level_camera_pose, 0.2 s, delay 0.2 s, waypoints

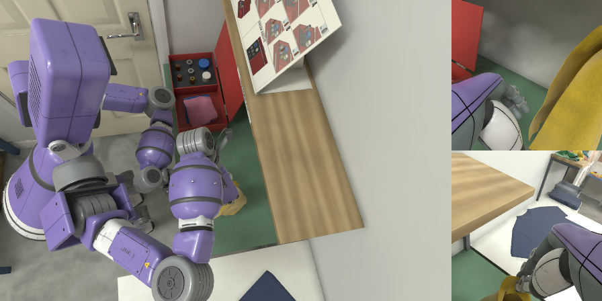R 100 772 173, 27 96 12, 40 0 -91, 0, tips 17 40 125, 21 52 126, 3 48 126, -13 47 121. L 36 931 214, 59 71 -38, -54 0 -84, 57, tips 14 -11 125, 21 -83 125, 4 -83 125, -13 -83 122. Base. Camera 1113, 10 93 36, 99 -11 0
R525693293527596512540500409000t500500500i500500500m500500500r500500500 L509733304559571462446500416057t500500500i500500500m500500500r500500500 B500500500

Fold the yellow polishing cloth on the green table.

Rt504542476i498474487m502486491 L511733304560571463446500416057
